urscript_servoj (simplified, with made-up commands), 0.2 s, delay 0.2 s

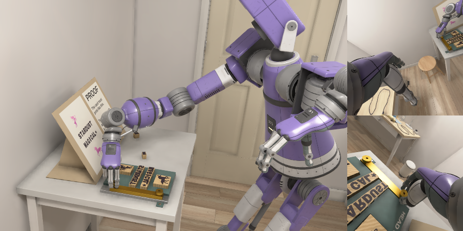R joints 67 18 -38 57 71 -72 -62, 574 -93 44, 0 1 -100, 25 97 0, 20, tips 15 29 124, 24 64 126, 6 63 126, -10 43 56. L joints 109 122 -61 141 105 -71 13, 269 359 363, 0 0 -100, -98 17 0, 96, tips 15 12 123, 21 -106 124, 4 -106 125, -13 -107 122. Torso joints 476. Base. Camera 746 893 747, -32 -86 -40, -94 32 8
right: servoj([1.1702, 0.3213, -0.6630, 1.0003, 1.2325, -1.2541, -1.0775])
right: rq_move(202)
right: set_thumb([0.015, 0.029, 0.124])
right: set_index([0.024, 0.064, 0.126])
right: set_middle([0.006, 0.063, 0.126])
right: set_ring([-0.010, 0.043, 0.056])
left: servoj([1.8991, 2.1236, -1.0565, 2.4545, 1.8303, -1.2333, 0.2222])
left: rq_move(0)
left: set_thumb([0.015, 0.012, 0.123])
left: set_index([0.021, -0.106, 0.124])
left: set_middle([0.004, -0.106, 0.125])
left: set_ring([-0.013, -0.107, 0.122])
set_torso([0.476])
set_base([0.000, 0.000, 0.0000])

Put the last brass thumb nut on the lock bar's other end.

right: servoj([1.1694, 0.3209, -0.6637, 0.9985, 1.2314, -1.2536, -1.0779])
right: rq_move(182)
right: set_thumb([0.015, 0.024, 0.124])
right: set_index([0.024, 0.069, 0.125])
right: set_middle([0.006, 0.069, 0.126])
right: set_ring([-0.010, 0.042, 0.058])
left: servoj([1.8996, 2.1239, -1.0557, 2.4545, 1.8311, -1.2338, 0.2220])
